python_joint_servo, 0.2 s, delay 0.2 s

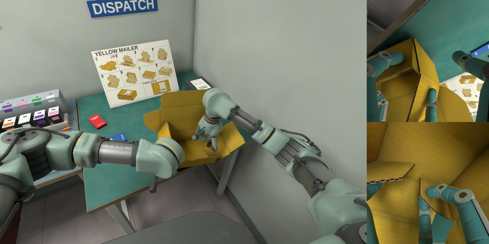R joints 46 36 -43 94 93 -125 83, 544 -275 845, 15 -3 -99, 99 -4 15, 40, tips 0 -71 147, 6 2 141, -7 -3 141. L joints 79 4 -103 109 78 -112 57, 482 -58 889, 58 -1 -82, 0 100 -1, 83, tips 0 50 147, 42 -26 146, -45 -18 146. Torso joints 391. Base. Head -18 44. Camera 103 -25 1430, 69 -22 -69, -31 -95 0
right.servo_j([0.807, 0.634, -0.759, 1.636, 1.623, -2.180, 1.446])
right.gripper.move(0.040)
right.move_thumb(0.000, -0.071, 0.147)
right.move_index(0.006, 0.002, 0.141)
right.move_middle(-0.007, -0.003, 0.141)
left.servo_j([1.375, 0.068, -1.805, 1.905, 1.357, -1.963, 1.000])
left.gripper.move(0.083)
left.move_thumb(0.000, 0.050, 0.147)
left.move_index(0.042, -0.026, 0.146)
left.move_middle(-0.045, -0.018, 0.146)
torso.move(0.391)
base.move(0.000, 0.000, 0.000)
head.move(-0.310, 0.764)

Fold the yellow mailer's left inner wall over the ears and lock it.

right.servo_j([0.801, 0.631, -0.758, 1.631, 1.615, -2.173, 1.440])
right.gripper.move(0.026)
right.move_index(-0.004, -0.002, 0.136)
right.move_middle(0.004, -0.001, 0.137)
left.servo_j([1.372, 0.061, -1.802, 1.897, 1.359, -1.955, 0.984])
left.gripper.move(0.087)
left.move_thumb(0.000, 0.051, 0.146)
left.move_index(0.041, -0.026, 0.147)
left.move_middle(-0.042, -0.036, 0.147)
